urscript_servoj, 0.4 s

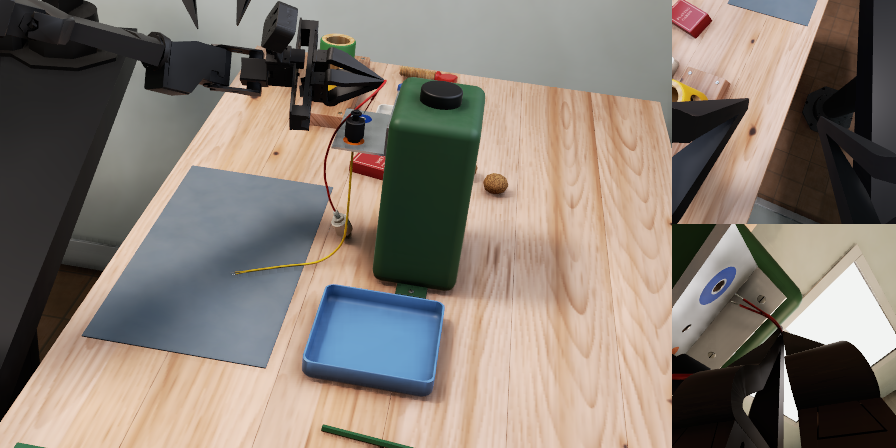R joints 42 23 92 -113 52 153, 592 -183 237, 100 -7 1, 5 87 50, 1. L joints 19 -8 120 39 56 83, 362 255 141, 11 -59 -80, -98 6 -17, 66. Camera 474 -1377 743, 6 85 -52, 100 -2 8
servoj([0.7409, 0.4074, 1.5987, -1.9680, 0.9003, 2.6687]) # right
rq_move(252) # right
servoj([0.3275, -0.1410, 2.0873, 0.6840, 0.9705, 1.4504]) # left
rq_move(0) # left

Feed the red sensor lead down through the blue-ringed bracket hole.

rq_move(255) # right
